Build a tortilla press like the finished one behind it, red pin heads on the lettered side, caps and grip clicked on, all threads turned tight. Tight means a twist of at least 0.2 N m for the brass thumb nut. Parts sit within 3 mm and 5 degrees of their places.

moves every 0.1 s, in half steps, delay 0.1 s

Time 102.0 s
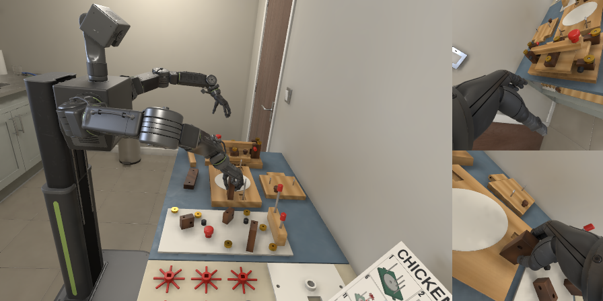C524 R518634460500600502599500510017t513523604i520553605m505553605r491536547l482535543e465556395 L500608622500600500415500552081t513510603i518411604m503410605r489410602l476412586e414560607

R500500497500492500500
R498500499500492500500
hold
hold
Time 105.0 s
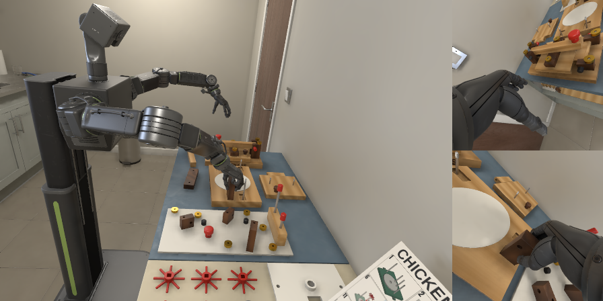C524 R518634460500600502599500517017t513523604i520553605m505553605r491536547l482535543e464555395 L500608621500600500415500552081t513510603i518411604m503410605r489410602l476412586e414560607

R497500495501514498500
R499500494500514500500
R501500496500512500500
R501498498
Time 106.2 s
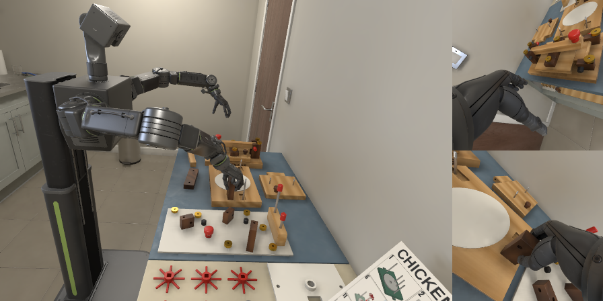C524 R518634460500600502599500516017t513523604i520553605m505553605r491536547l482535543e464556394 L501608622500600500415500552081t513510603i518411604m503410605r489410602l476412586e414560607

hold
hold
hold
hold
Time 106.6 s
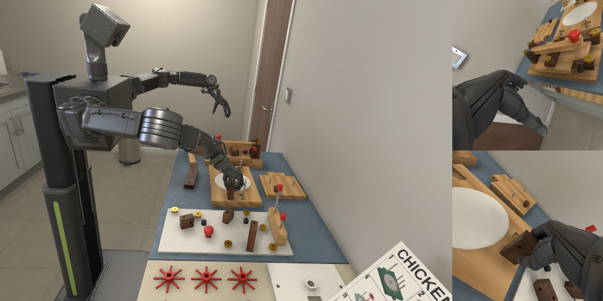C524 R518634460500600502599500513017t513523604i520553605m505553605r491536547l482535543e465556395 L500608622500600500415500552081t513510603i518411604m503410605r489410602l476412586e414560607

R497500497
R497504497
R497506497
R498506499
R498506499
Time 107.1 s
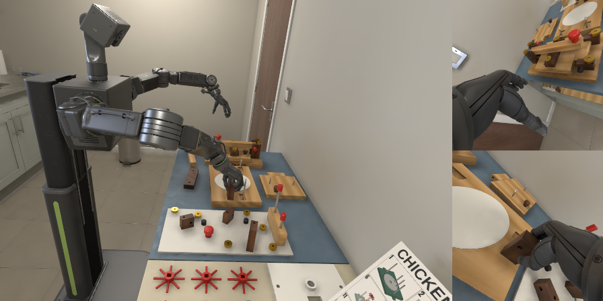C524 R518635460500600502599500512017t513523604i520553605m505553605r491536547l482535543e465557395 L500608622500600500415500552081t513510603i518411604m503410605r489410602l476412586e414560607

R498506499
hold
hold
hold
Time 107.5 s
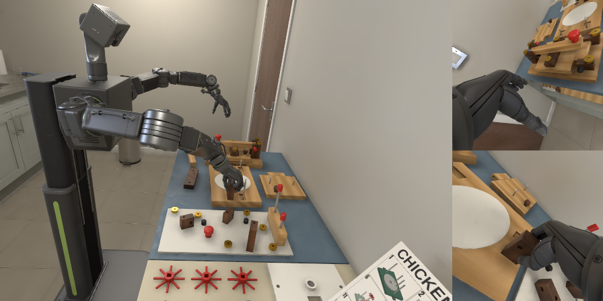C524 R518636460500600502599500512017t512523604i520553605m505553605r491536547l482535543e465557395 L500608622500600500415500552081t513510603i518411604m503410605r489410602l476412586e414560607

hold
R498496496
R498490496
hold
R497490497
R497494497
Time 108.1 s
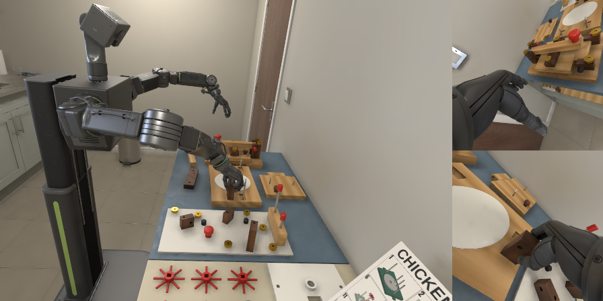C524 R518635460500600502599500513017t512523604i520553605m505553605r491536547l482535543e465557395 L501608622500600500415500552081t513510603i518411604m503410605r489410602l476412586e414560607

hold
hold
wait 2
R498494499500502500500t502515496e502490507
R498490499499504502500
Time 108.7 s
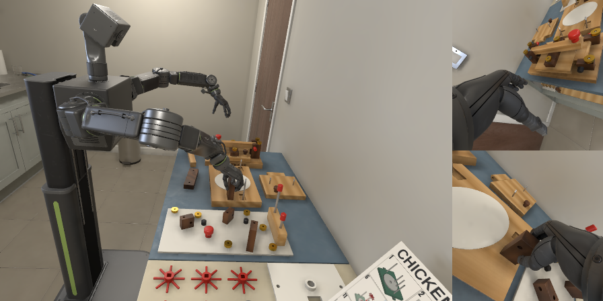C524 R518635460500600502599500512017t512523604i520553605m505553605r491536547l482535543e465557395 L500608622500600500415500552081t513510603i518411604m503410605r489410602l476412586e414560607

R498490499499506502500
R497494497500508500500
R498500496500502500500
R500500497500496500500
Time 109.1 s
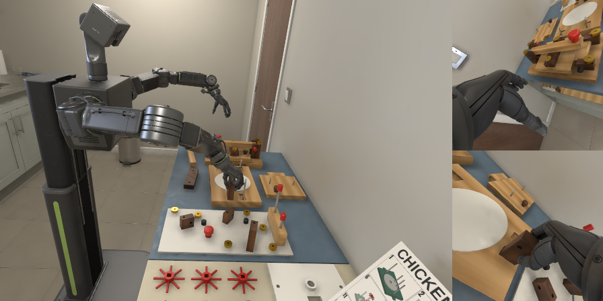C524 R518634460499600501600500509017t513523604i520553605m505553605r491536547l482535543e465555396 L500608622500600500415500552081t513510603i518411604m503410605r489410602l476412586e414560607

R498500499500492500500
R497500500500492500500
R497500500500494500500
hold
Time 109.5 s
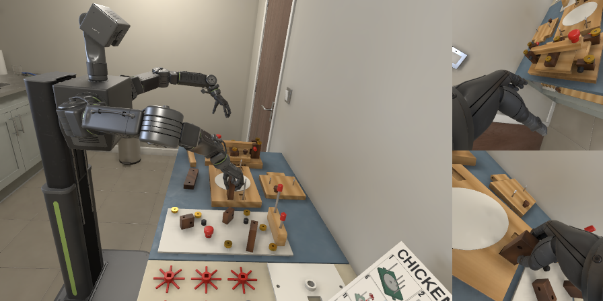C524 R518634460499600501599501513017t513523604i520553605m505553605r491536547l482535543e465555395 L500608621500600500415500552081t513510603i518411604m503410605r489410602l476412586e414560607

R497500497500500500500
R497500497500504500500
R498500496500508500500
R498500496501510498500
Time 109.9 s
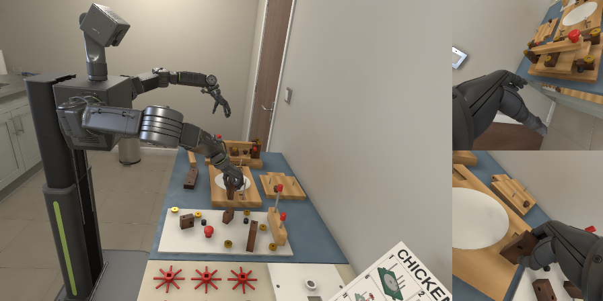C524 R518634460499600501599501512017t513523604i520553605m505553605r491536547l482535543e465555395 L500608622500600500415500552081t513510603i518411604m503410605r489410602l476412586e414560607

R498500496501510498500
R500500497
R500498500500502500500
R500498500500498500500
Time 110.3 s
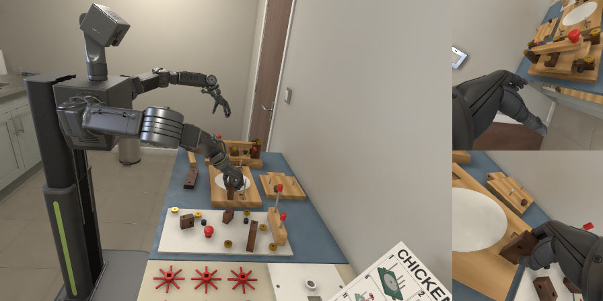C524 R518634460500600502600500508017t513523604i520553605m505553605r491536547l482535543e465556396 L500608622500600500415500552081t513510603i518411604m503410605r489410602l476412586e414560607

R497498500500494500500
R497498500500490500500
R496500499500490500500
R495500496500492500500
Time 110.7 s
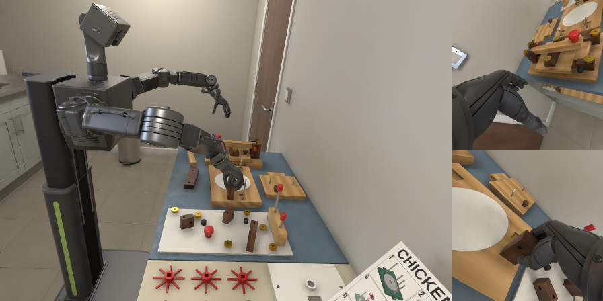C524 R518634460499600501599500511017t513523604i520553605m505553605r491536547l482535543e465556396 L500608622500600500415500552081t513510603i518411604m503410605r489410602l476412586e414560607

hold
R498498496
R500498497500504500500
R500498497500506500500
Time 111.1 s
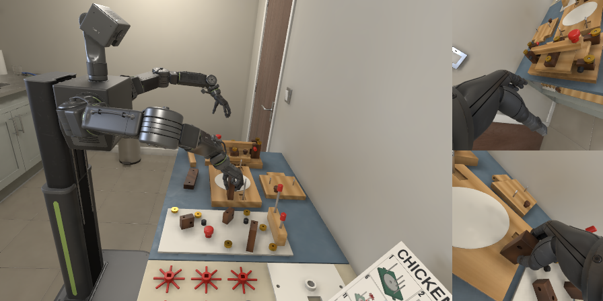C524 R518634460499600501599500514017t513523604i520553605m505553605r491536547l482535543e465556395 L500608622500600500415500552081t513510603i518411604m503410605r489410602l476412586e414560607

R498500499500506500500
hold
hold
hold
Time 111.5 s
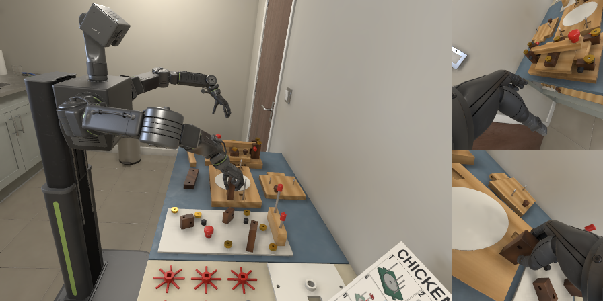C524 R518634460499600501599500511017t513523604i520553605m505553605r491536547l482535543e465556395 L500608622500600500415500552081t513510603i518411604m503410605r489410602l476412586e414560607

hold
R497500497
R497502497
R497504497
R498506499
R498506499
R498506499
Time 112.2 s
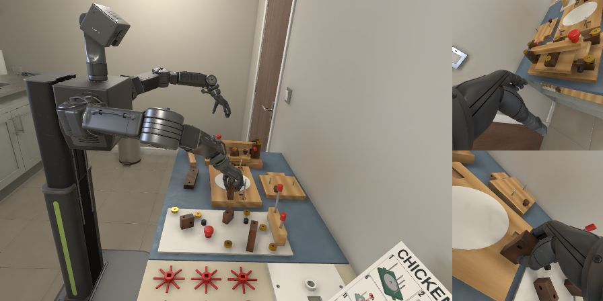C524 R518635460499600501599500511017t513523604i520553605m505553605r491536547l482535543e465557396 L500608622500600500415500552081t513510603i518411604m503410605r489410602l476412586e414560607

hold
hold
hold
Rt500508498i499495499m500497499
Rt501500500i500499500m500499500
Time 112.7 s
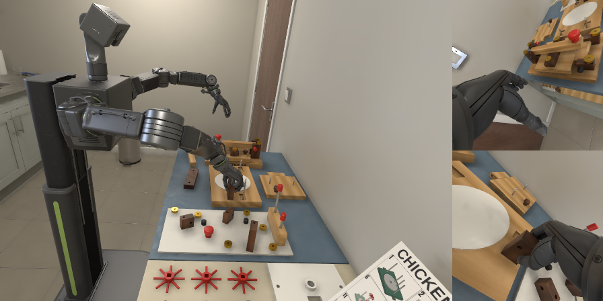C524 R518636460499600501599500511018t513523604i520553606m505553605r491536547l482535543e465557396 L500608622500600500415500552081t513510603i518411604m503410605r489410602l476412586e414560607

Rt500499500i500501500m500501500
R497498497t500499500i500502500m500502500
R497478497t500499500i500503500m500503500
R497452497t500498500i500503500m500503500e494470498
R498426499t500493500i500509500m500509500r500498502l500499503e488452493
R498416499t500494500r500499503e487450494
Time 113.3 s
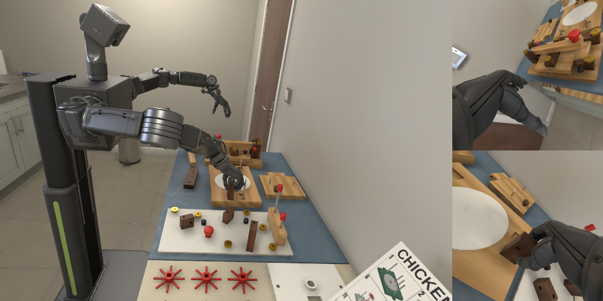C524 R518633460499600501599501511023t513520605i520556606m505556606r491536547l482535543e465556395 L501608621500600500415500552081t513510603i518411604m503410605r489410602l476412586e414560607

R498428499t500496500m500505500r500498505l501499505e488460496
R498446499r500500504
R497470497r500500502l500500501
Rr500500502l500500501
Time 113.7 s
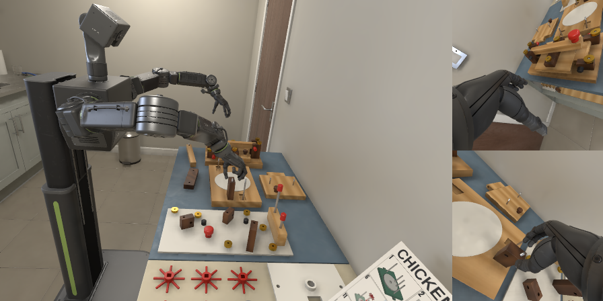C524 R518621460500600501599500511036t513515605i520564606m505563606r491534552l482533547e463548394 L500608622500600500415500552081t513510603i518411604m503410605r489410602l476412586e414560607

Rl500500501
Rr500500502
Rl500500501
Rr500500501
R500496497 L497494497
R500486497r500499501l501500501e502488501 L497486497e506488499
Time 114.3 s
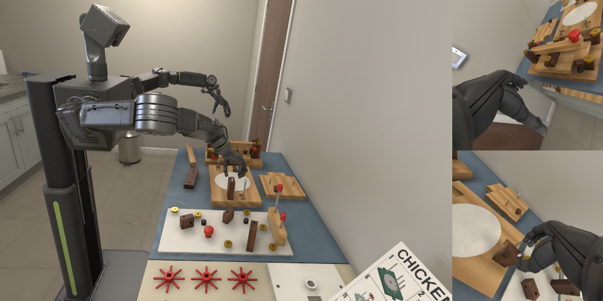C524 R518620460499600501599500511037t513514605i520564606m505563606r491534554l482533549e462547394 L500608622500600500415500552081t513510603i518411604m503410605r489410602l476412586e414560607

R500472497e502474501 L497472497e506474499
R497458497e503458503 L497458497e506456499
R497446497e500448503 L497444497e507446498
R497436497e499444502 L497434497e505444497
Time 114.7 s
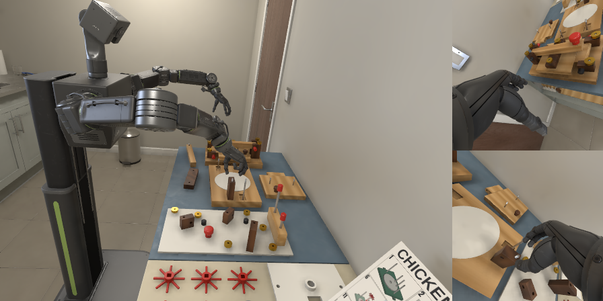C524 R518616460499600501599500511037t513514605i520564606m505563606r491534556l482533550e462544394 L500605622500600500415500552081t513510603i518411604m503410605r489410602l476412586e414557607

R497440497e499448502 L498438496e507448498
R498446499e502452501 L498444496e506452499
R498446499e502450501 L498446496e506450499
R498444499e502448501 L497444497e504446498
